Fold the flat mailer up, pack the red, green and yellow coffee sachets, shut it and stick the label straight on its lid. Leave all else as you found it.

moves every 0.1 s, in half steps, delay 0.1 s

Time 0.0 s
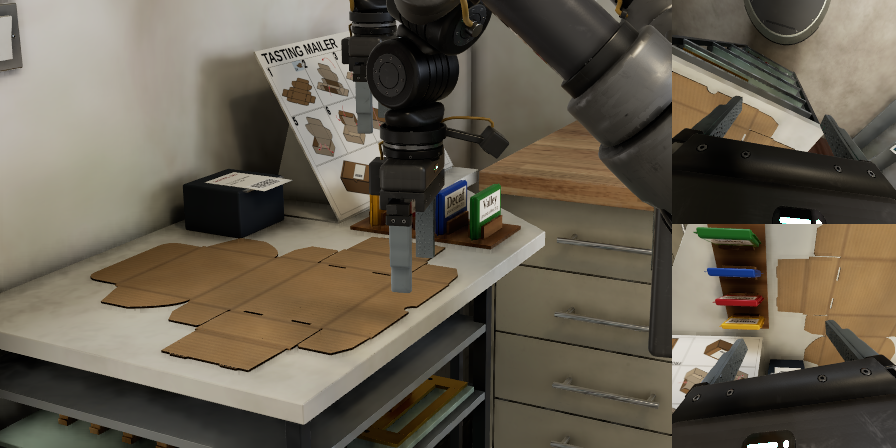C516 R512580649500600500473500404110e573502658 L519599538500600500473500404110e513496484

hold
R500496500 L500496500
R500484500e500486500 L500484500e500486500
R500470500e500468500 L500470500e500470500
R501454498e500456500 L500456500e500456500
R503446499e501452498 L501446498e504450498
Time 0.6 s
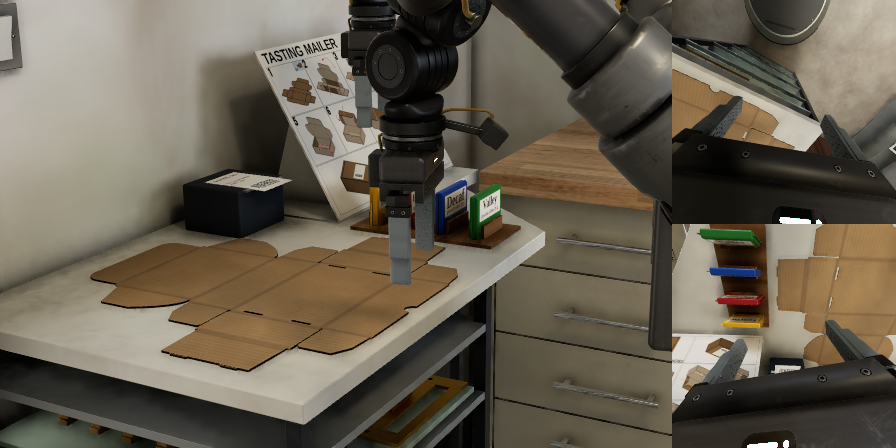C516 R511577649500600500473500404110e573499657 L518596538500600500473500404110e513493484

R500444500e501450498 L501444498e505450496
R500448500e499452497 L500448500e502452497
R500454500e500454500 L500456500e500456500
R500458500e500456500 L500456500e499456502
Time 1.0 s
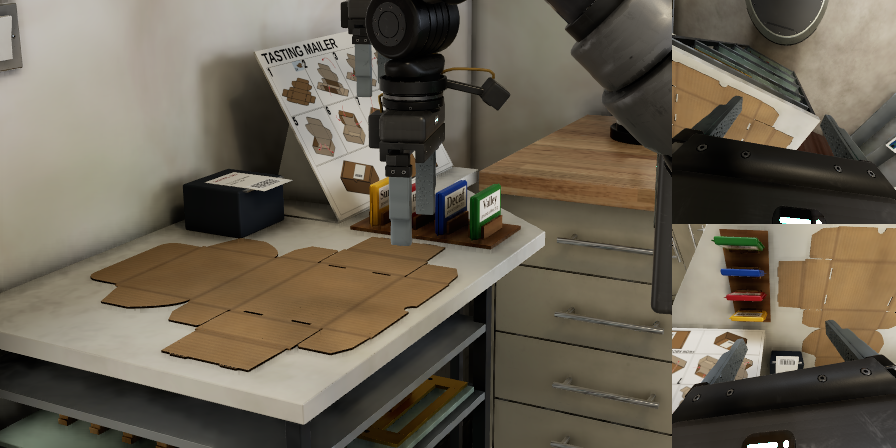C516 R512566649500600500473500404110e574489657 L519585538500600500473500404110e514483483

R500460500e499456502 L500458500e499456502
R501456498e500454500 L500454500e500454500
R501454498e500454500 L500456500e499454502
R501454498e500454500 L500456500e500456500
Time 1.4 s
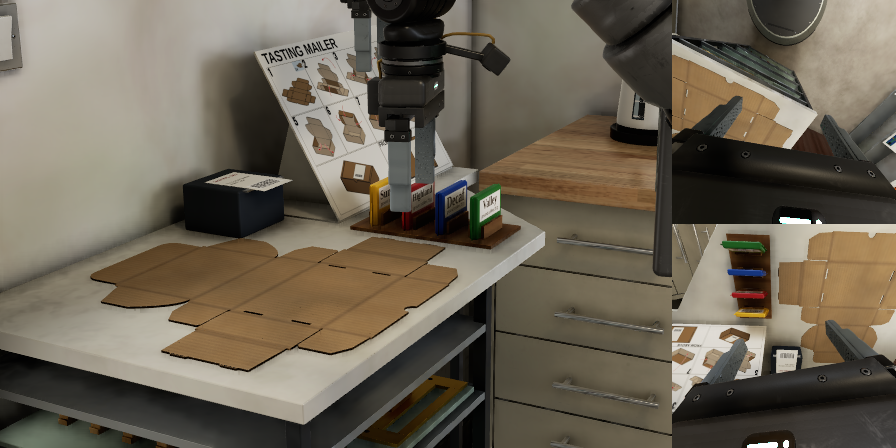C516 R512557649500600500473500404110e574480657 L519576538500600500473500404110e514474483

R500460500e499458502 L501460498e499458502
R500470500e499464506 L500470500e495464504
L500484500
hold
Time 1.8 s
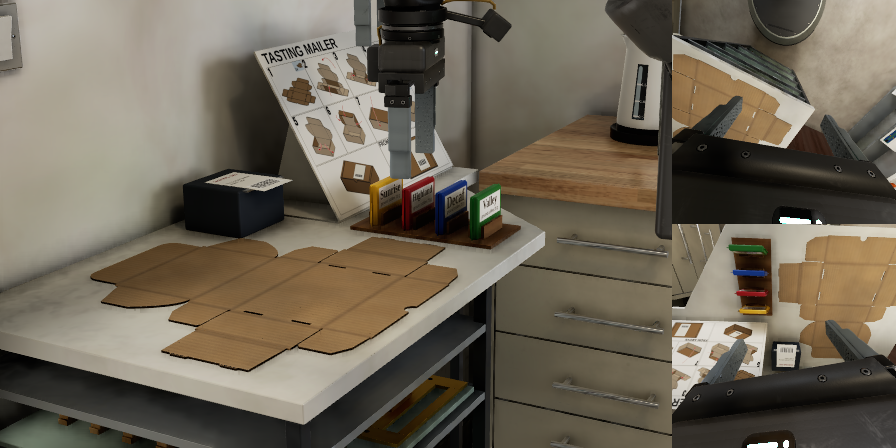C516 R512549649500600500473500404110e573472657 L519568538500600500473500404110e513465484

R499500502
hold
hold
hold
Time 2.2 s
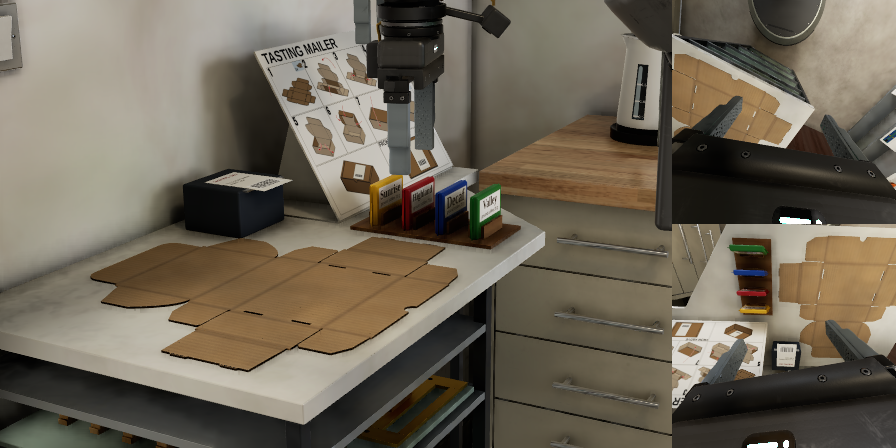C516 R512549649500600500473500404110e573471658 L518568538500600500473500404110e513465484

R492510477499488502460 L501506498497466498460
R484522456497476505460 L500512500495430497460
R478528443496470507460 L500516500493412496460
R479528441496470507460 L498516499491410495460e487516511
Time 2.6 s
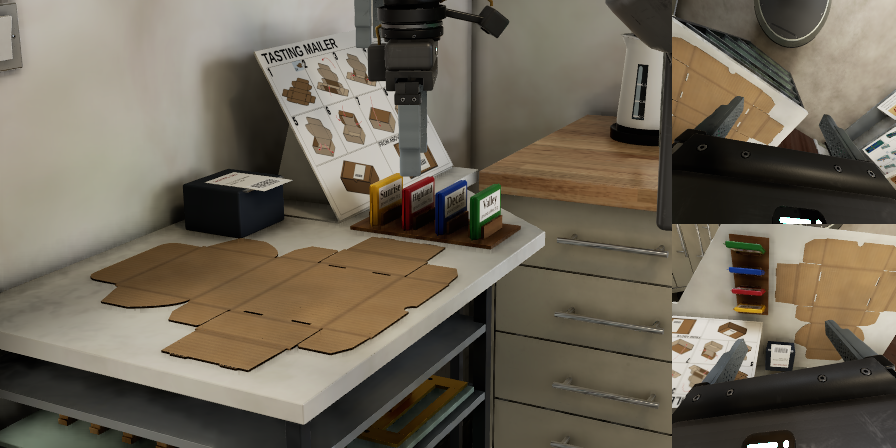C516 R510550645499600499481499402102e572472657 L519569538501600498496498400099e512466485

R479526441496470507460 L501516498491412495460
R480526442496470507460 L503516499493412496460
R480528442496470507460e472524500 L504514500493410496460
R479528441496470507460 L500514500493410496460
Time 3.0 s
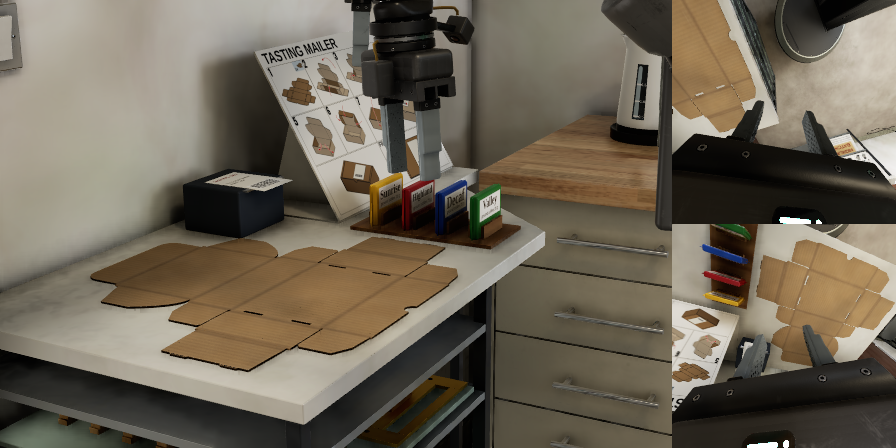C516 R506556633495600496502496400044e568475657 L519572538507600495555492417048e509470487

R479528441494472506470 L500516500493410496467
R479526441494472506500 L501516503493412496500e481524493
R480528442496470507500 L502516501491410495500e482522492
R480526442496470507500 L502514501491410495500
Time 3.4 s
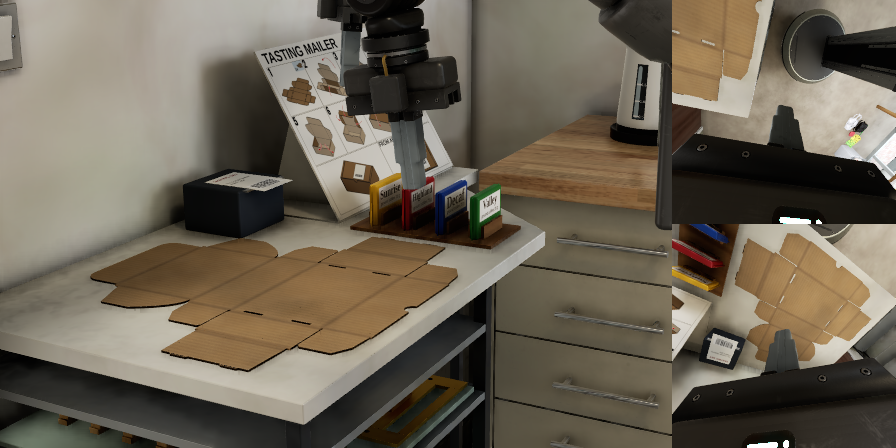C516 R501562622492599491522493403000e562479656 L519575538513599496593487465000e504475485

R481528441496470507500 L502516501493410496500
R479528441496470507500 L501514503493410496500
R480528442496470507500 L501516503493412496500
R480526442496470507500 L499516502491412495500e486522485
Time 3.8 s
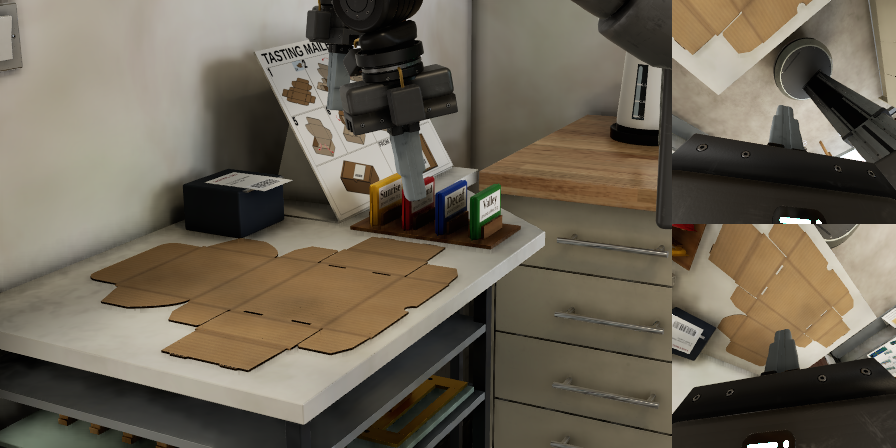C516 R497568610489599487543493410000e555482652 L519578539517598500595483527000e500481482

R480526442496470507500 L501514503491412495500
R480526442496470507500e469514473 L500514504493410496500
R480528442496472507500e470514471 L501516503493410496500
R481528441496472507500 L496516502493410496500
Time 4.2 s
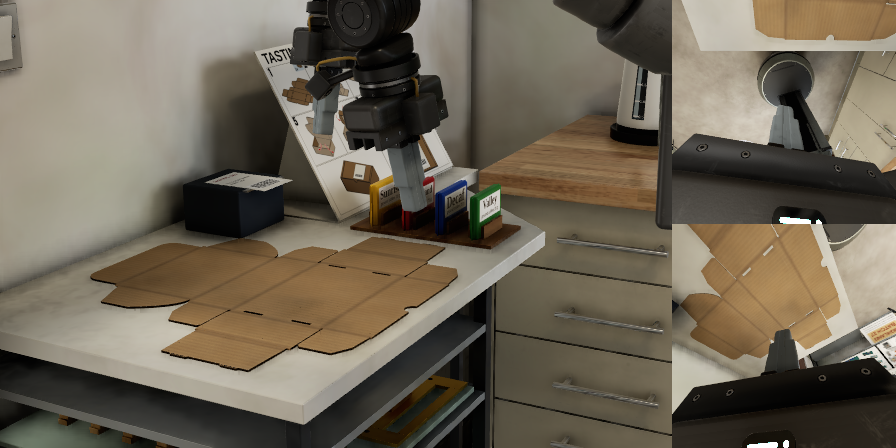C516 R493573598488598482561493421000e549485647 L519581540519598506560484578000e497486479

R481528441496470507500 L497516501491410495500
R482526443496470507500 L498514503491412495500e492514493
R482526443494470506500 L498514503493412496500e495510497
R482528443494470506500 L498516503493410496500e496510500
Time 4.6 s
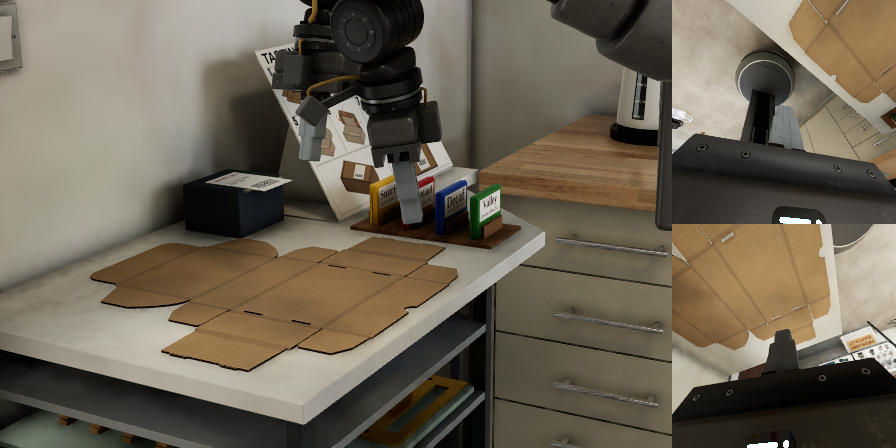C516 R489579586488597477576494435000e542489641 L519585540516598512503488599000e495490477

R480526442496470507500 L497516501491410495500
R480528442496470507500 L497516501491410495500
R480526442496472507500 L497514501493410496500
R482528443496472507500 L497516501493410496500
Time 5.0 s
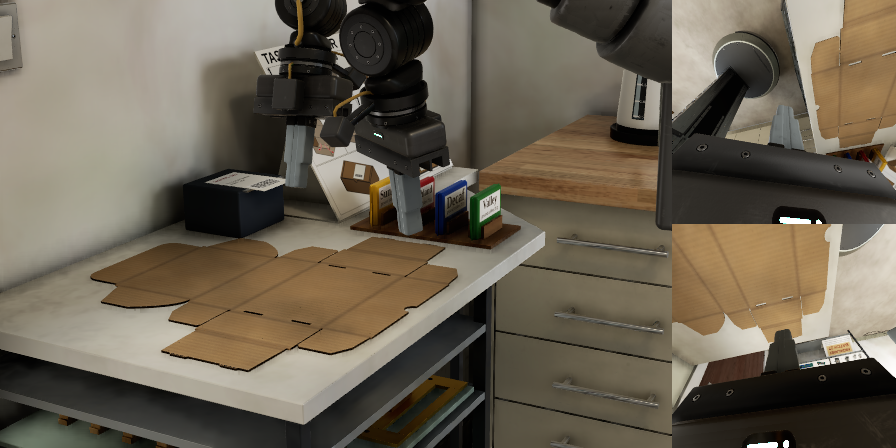C516 R485585575490595472588496453000e536494634 L518588540511598515443494582000e494492477

R483526442496470507500e475520455 L497516501491410495500e500502521
R484526447496472507500e478516457 L499514502491416495500
R490516466497482505500e487512474 L500508500495446497500
hold
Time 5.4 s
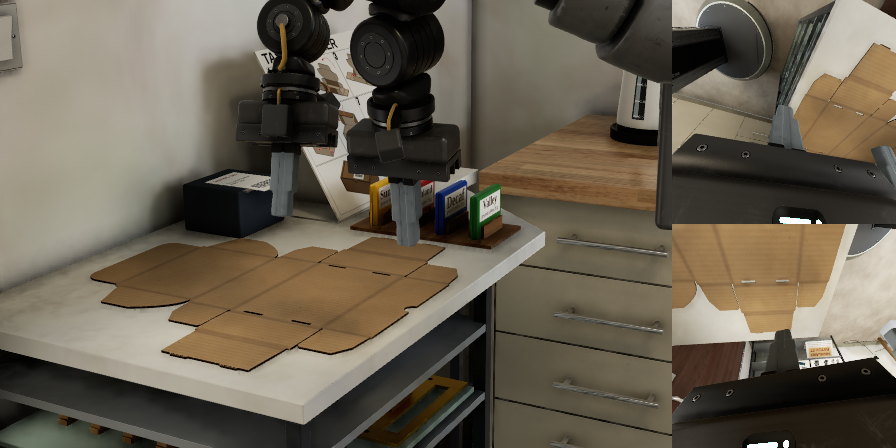C516 R481590563492594468596499472000e531498625 L517591541505599514406500534000e493494481

L500500500
R500498500
hold
B500500496
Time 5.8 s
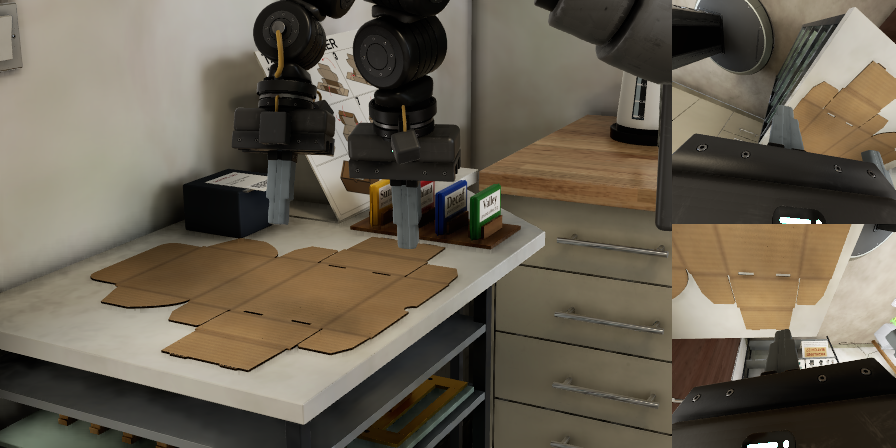C516 R481591562492594467597500475000e530499624 L517592541504599513403500525000e493494481

B502500483
R501500503 B503500464
B505500448
R501500510 L502500508 B505500438
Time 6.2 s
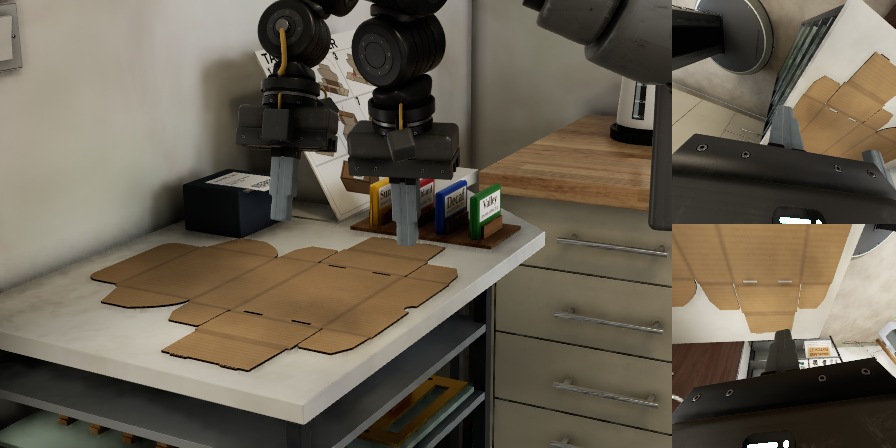C516 R482591567490594467596500470000e534499628 L517592545505599514405500530000e491494487

B506500436
B505500441
B504500451
B503500468
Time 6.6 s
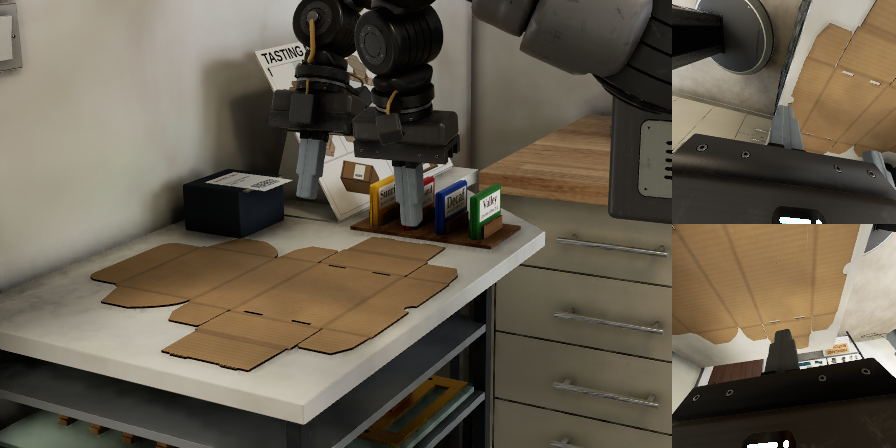C516 R488591591485594469590500455000e551499642 L520592562507599512411500545000e483494511

B502500485
R499500495 L498500496
hold
hold
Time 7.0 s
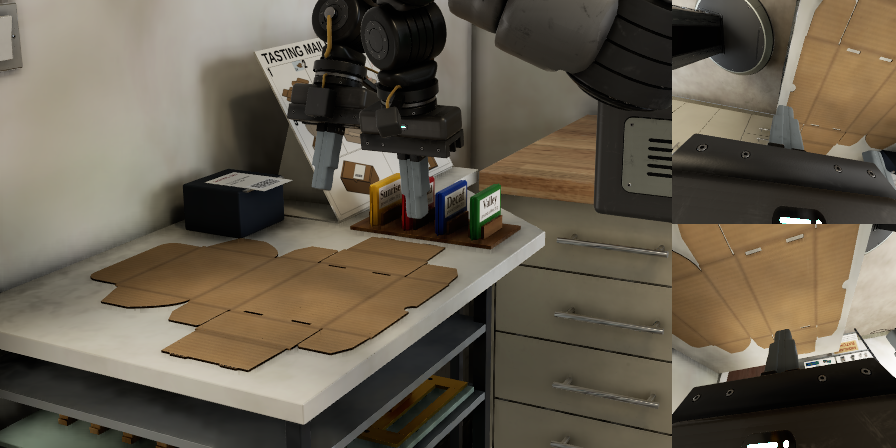C516 R492591601482594470586500448000e558499646 L522592570508599512415500552000e481494520

hold
R501500503
hold
hold
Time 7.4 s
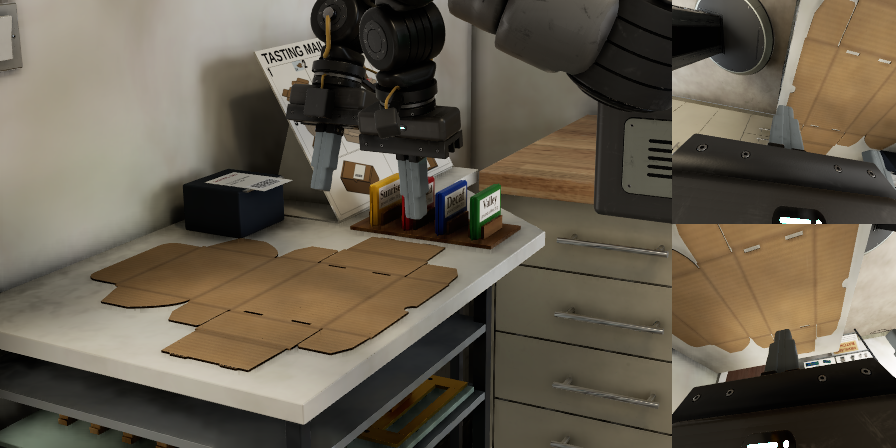C516 R492591600482594470586500448000e557499646 L521592569508599512414500552000e481494519

hold
R501538498 L501540498
R502578497500498500500 L503580499500498500500
R501602498 L503602499
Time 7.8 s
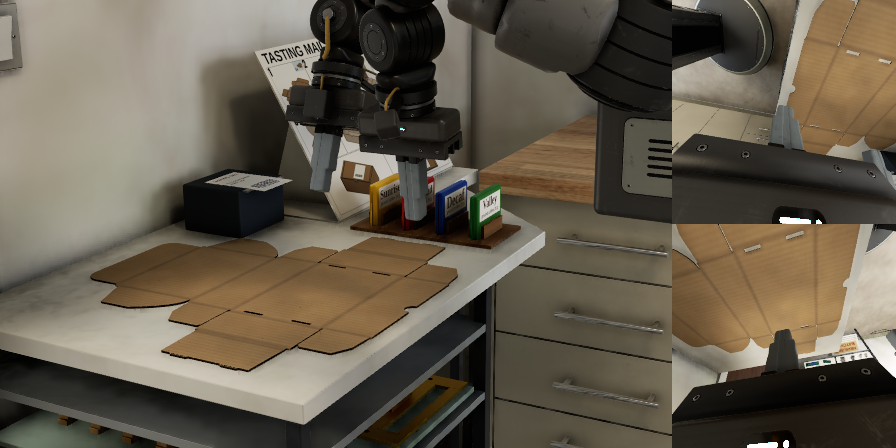C516 R492593600482594471586500449000e557501646 L521594569507599512414500552000e481496520

R498600499e480564495 L500600500e488580528
R498592499 L503594499
R502580497 L504582498
R504556498 L504556498
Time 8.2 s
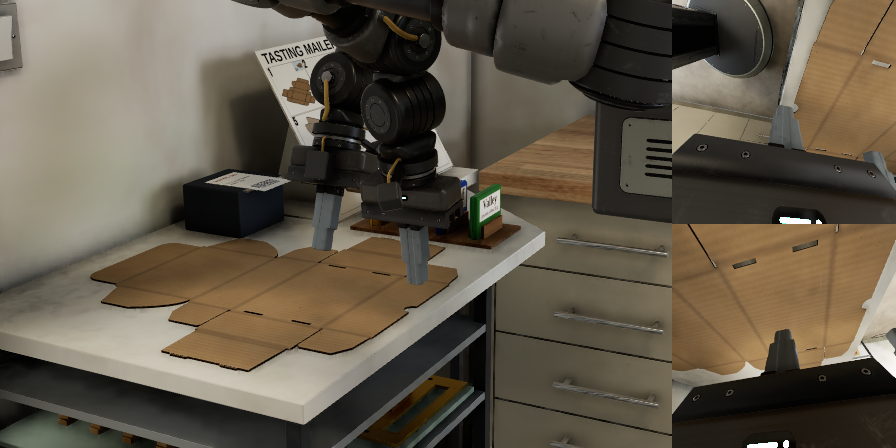C516 R492613600483594470586499449000e552514645 L522614569508599511414501551000e478512526

R503530499 L501532498
R499514502 L499516502
R500512500 L500512500
R500512500 L500512500
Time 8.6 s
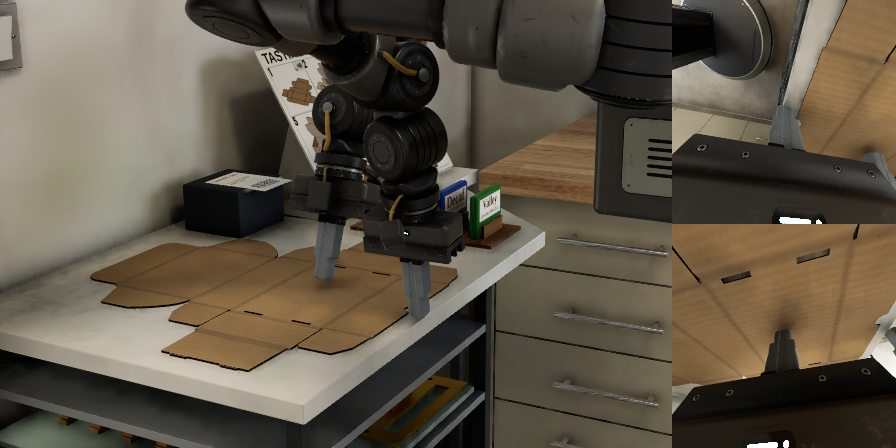C516 R492621600483594470586500449000e551521645 L522623569508599512414501551000e478521527

R500512500 L501512498
R500510500 L500508500
hold
hold
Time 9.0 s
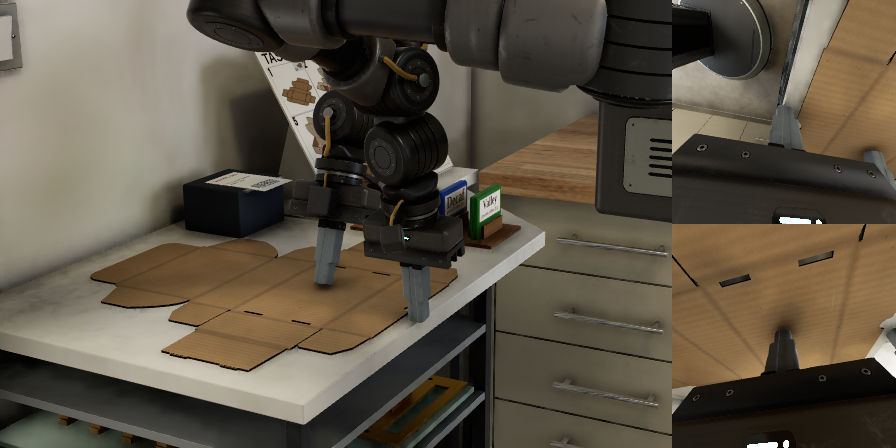C516 R492623600482594470586500449000e551522645 L522624569507599512414500551000e478522527

R500516500 L500504500
R500524500 L496498502
R500526500 L491498504
L483498509
R504526498e499522502 L480500511
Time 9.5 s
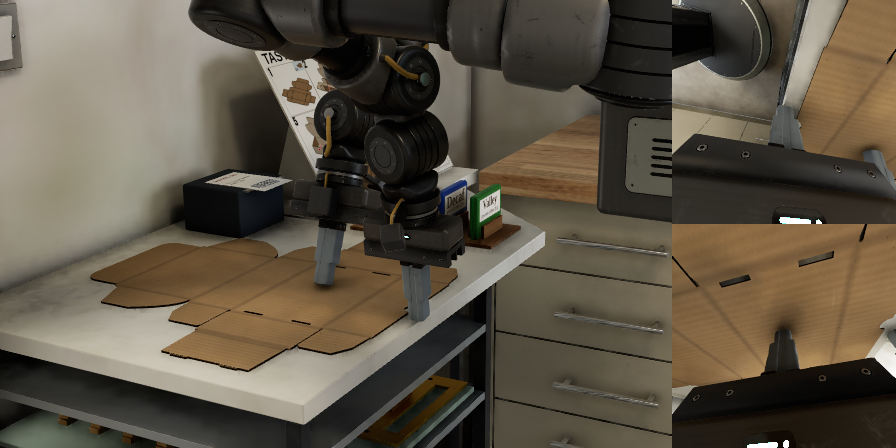C516 R492623600482594470586501449000e551523645 L522623569507599512414500551000e477522527

Re501528505 L480500511
R505526496 L487502506
L491502504
hold
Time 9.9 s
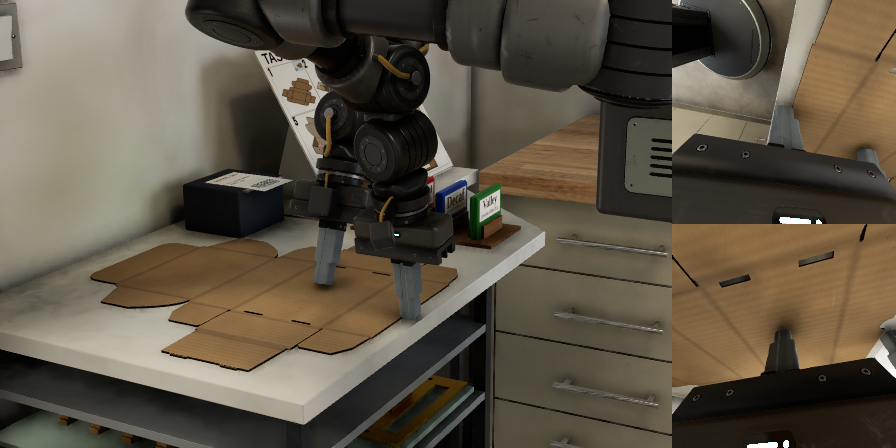C516 R492623600481594471586501449000e551524646 L519623571508599512414501551000e477521526

hold
L488498505503500499500
R505528496 L487494506505500499500
L487486506511498497500
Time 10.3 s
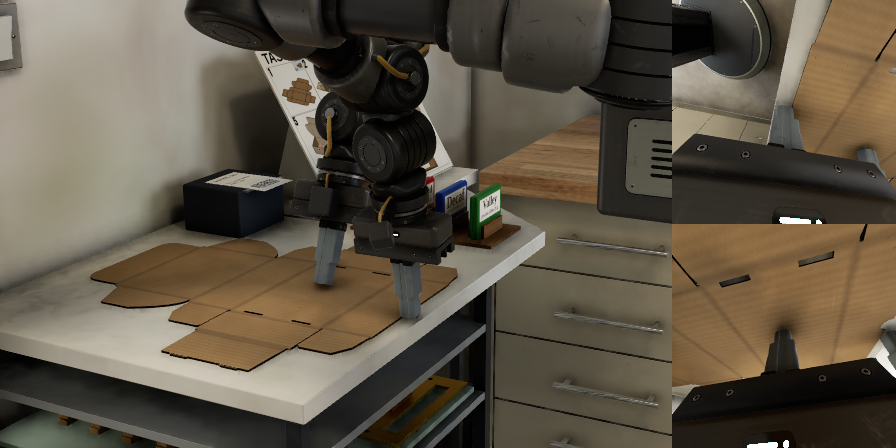C516 R492623600481594471586502449000e551524646 L519623571508599512414501551000e477521526

L491480504513500494500e486488464
L492474502514500492500
L491474504515500490500
L487474506515500490500
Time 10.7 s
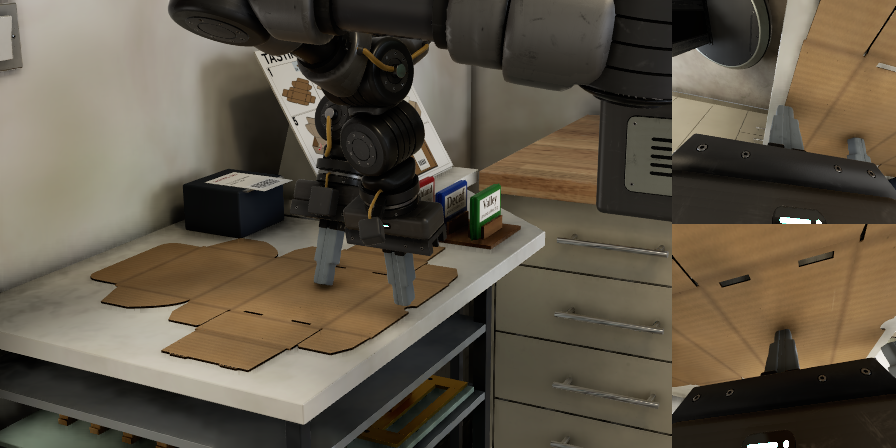C516 R492623600481594471586501449000e551524646 L518618572512597521414500551000e474519519

L487474506515500490500
L504484498511500493500
L521500487507500495500
L524522486504500498500
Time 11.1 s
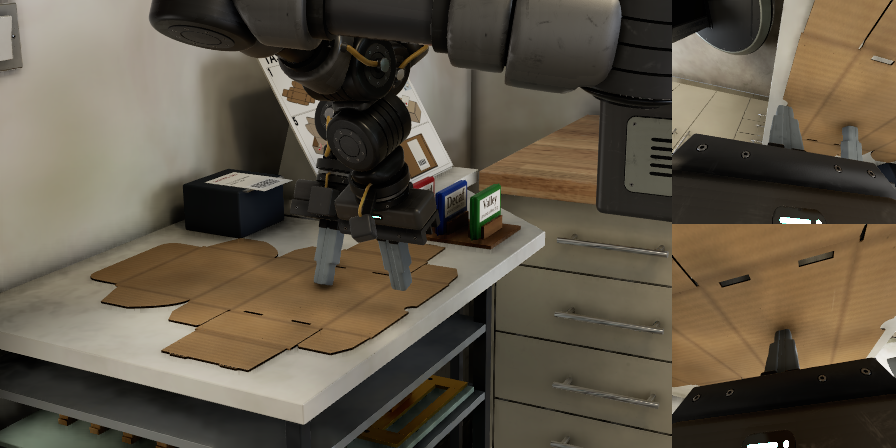C516 R492623600481594471586501449000e551524646 L518614572518594530414500551000e471520509

L514538492
L505544496
L497536501
L491520504501500498500
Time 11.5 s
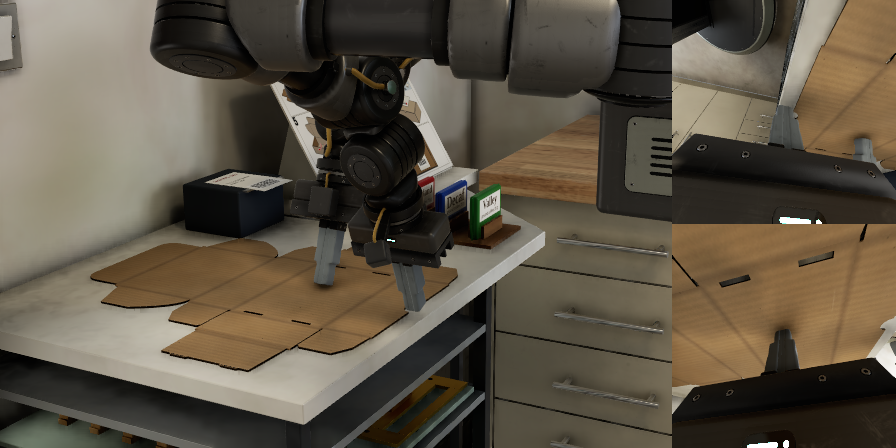C516 R492623600481594471586501449000e551524646 L521621570518593531414500551000e470526509

L486504508504500498500
L482488508
L483476509e500472496
L482466511
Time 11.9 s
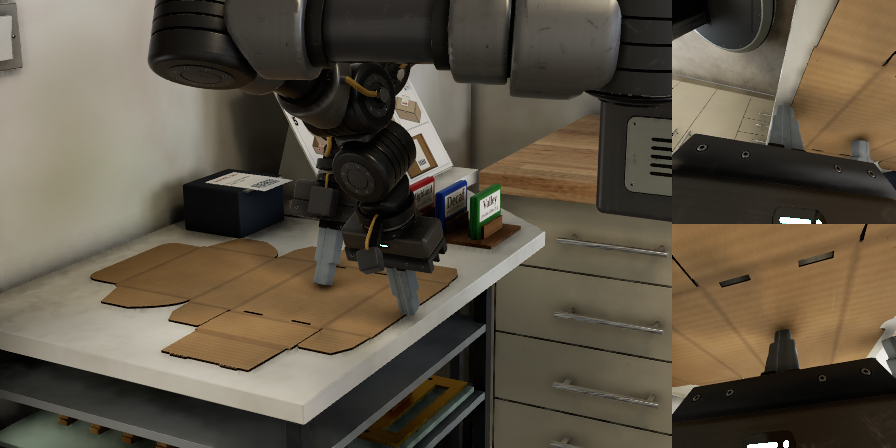C516 R492623600481594471586501449000e551524646 L519621571519593532414500551000e470528507

L481464512
L473464514
L468468516
L464472518
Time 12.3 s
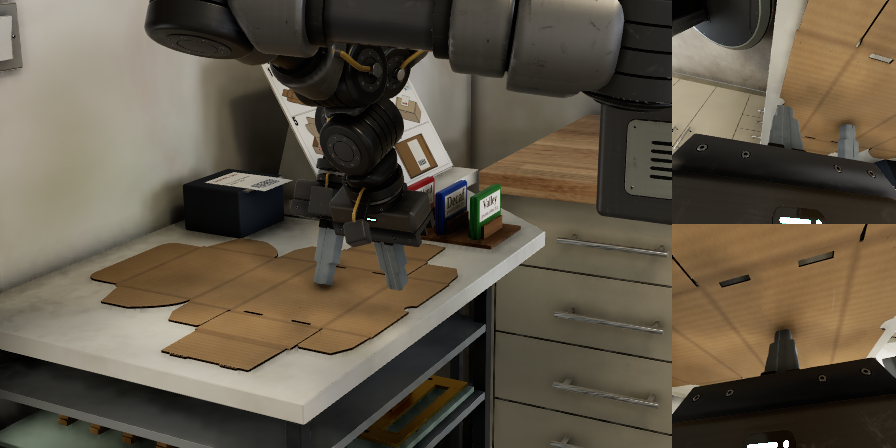C516 R492623600481594471586501449000e551524646 L515613573519593532414500551000e470521506

L462476522
L458484524
L455490525
L459500523501500498500
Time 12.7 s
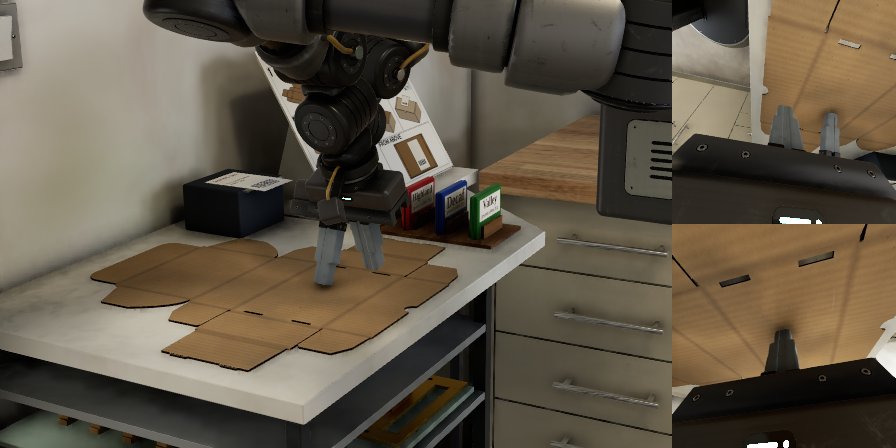C516 R492623600481594471586501449000e551524646 L508609577519593532414500551000e470517505

L463506520504500498500e500502500
L467514518e499506502
L467518518
L472522516
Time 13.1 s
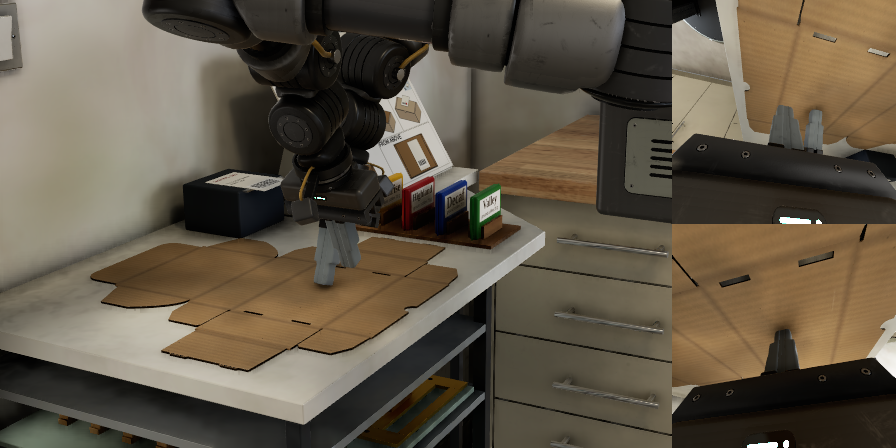C516 R492623600481594471586501449000e551524646 L501610581520592534414500551000e470518505

L476514514
L482476508500502500500
R505522496 L485438503499510502540
R505490496 L471436497499532509540
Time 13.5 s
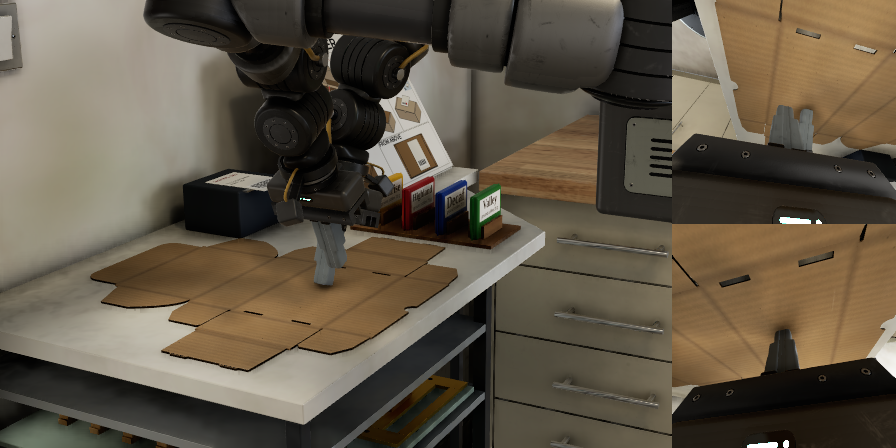C516 R492623600481594471586501449000e551524646 L497608583520592534414500552000e470519506

R505454499499496497540 L454462492498554515540
R499432513503480502540 L443488490496566519540e515458525
R499436530510460503540 L444496488497568521540e518462533
R500464539513442505540 L444500488497570521530e518466536
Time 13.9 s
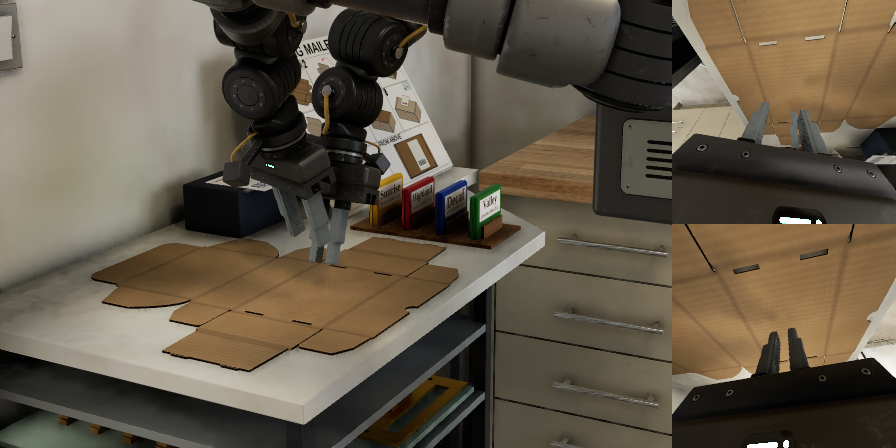C516 R492614601484594471590502457020e553519647 L488601582521595524440493579048e472509507

R500486544515434506540e492476482 L443500487497568521500e517474535
R497500549517430507528e492494486 L440502488497570521500e513488533
R497502549517430507500e490500485 L439502490498570520500e509500528
R497502549517430507500e492504486 L439502490498570520500e508504526
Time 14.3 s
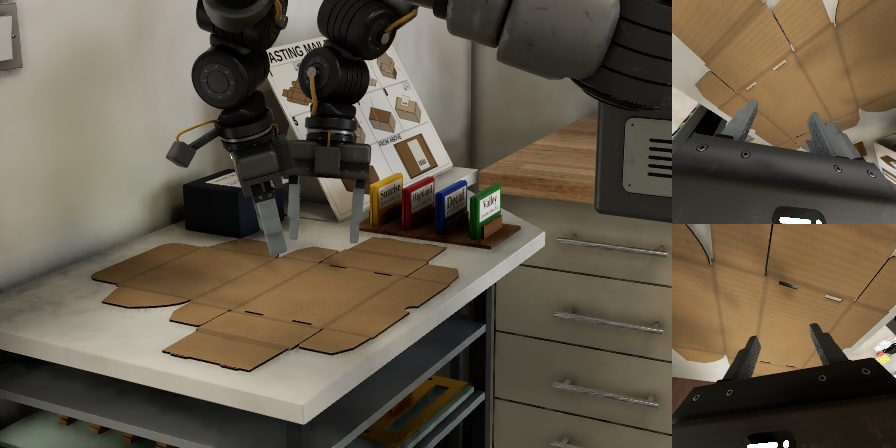C516 R492611610492597476600508502070e552512644 L476601580517598513485489598070e476504514

R497500549517430507500e492506486 L439502490497570521500e507508525
R497500549517432507500e491506488 L437506489497568521500e504516521
R497500549517432507500e493506489 L433516491498564520500e501524519
R494502550518430508500e494510494 L431538492498548515500e495544516
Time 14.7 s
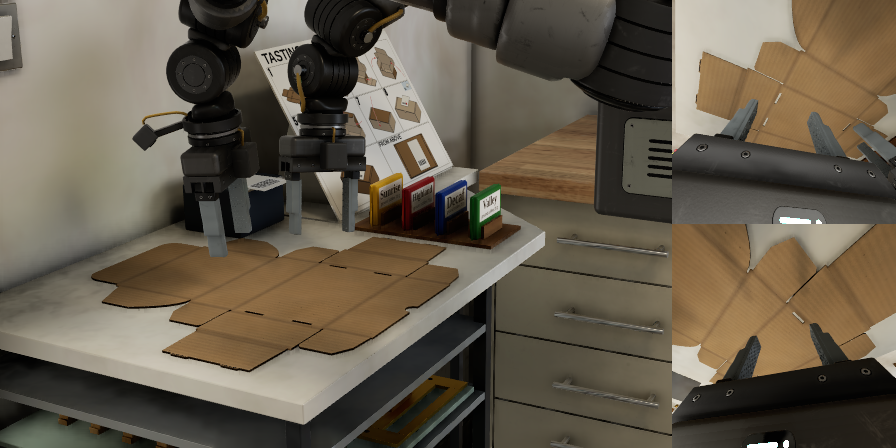C516 R492611620497599484586510549070e550513641 L463602578508600506534492594070e477505519

R492500553517432507500e496510495 L437554493499528509500e490562513
R483496564515442506500e494510494 L461544496500512504500
R478492570511456504500e494514494 L485520498
R485492549508476502500
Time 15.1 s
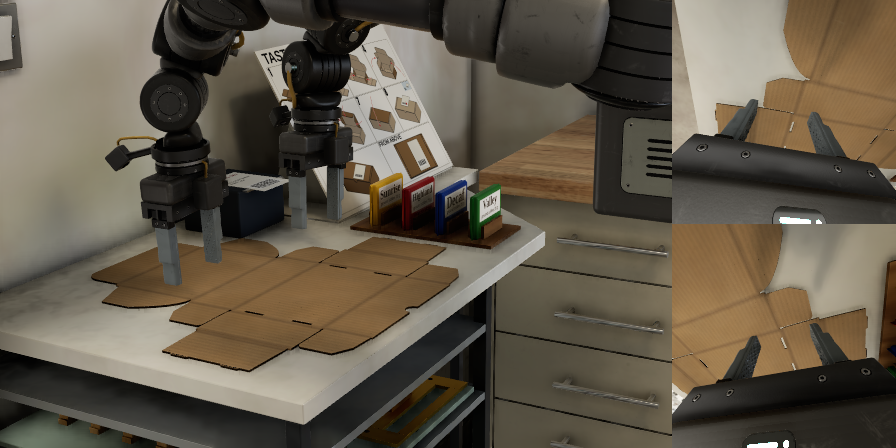C516 R489610632498600494557507582070e549515641 L453610577503600504551495586070e476515522

hold
R501500503500498500500
hold
R498502499500500500500
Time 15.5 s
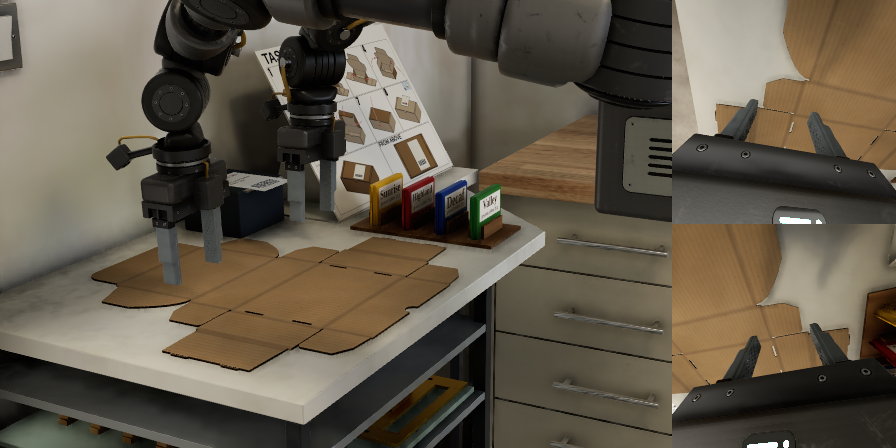C516 R488610637497600495550505586070e549516640 L453610577503600504551495586070e476515522

R501502487497514498460 L522502499499486497460
R507504465490540497460 L564502493500460496460
R510504448487560495460 L597504489500438493460
R511504442485568494460 L608504486500430493460
